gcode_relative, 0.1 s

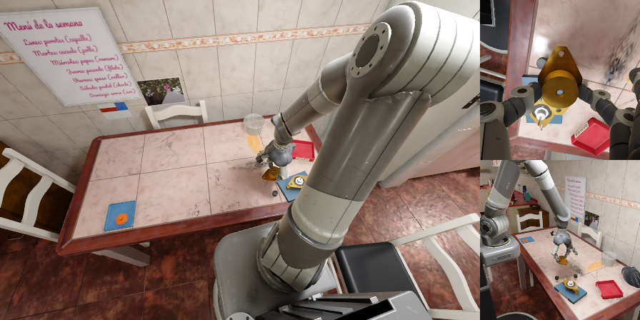R 410 -133 178, 0 0 -100, 99 12 0, 45, tips 0 -35 176, 30 99 175, 0 33 178, -30 106 171. Base. Camera 10 137 903, 56 -15 -82, -27 -96 0

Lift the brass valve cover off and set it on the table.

G91 G1 X3.2 Y16.6 Z-15.2 A0.0 B0.0 C0.0 S30.0
